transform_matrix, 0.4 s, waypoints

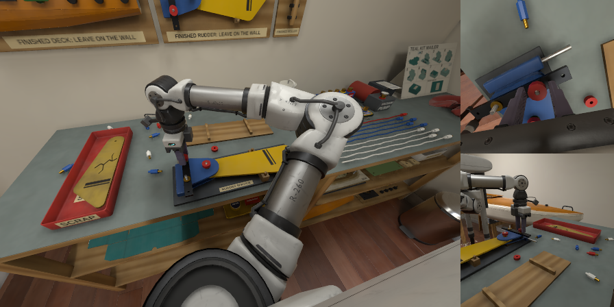R 651 24 85, 0 0 -100, 97 -24 0, 38. Base. Camera 248 -23 473, 68 -20 -71, -29 -96 0
matrix: 0.243 0.970 -0.001 0.651 0.970 -0.243 0.000 0.024 0.000 -0.001 -1.000 0.085; gripper: 0.038
base: 0.000 0.000 0.000

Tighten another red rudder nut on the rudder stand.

matrix: -0.638 0.770 -0.002 0.651 0.770 0.638 0.000 0.024 0.001 -0.002 -1.000 0.085
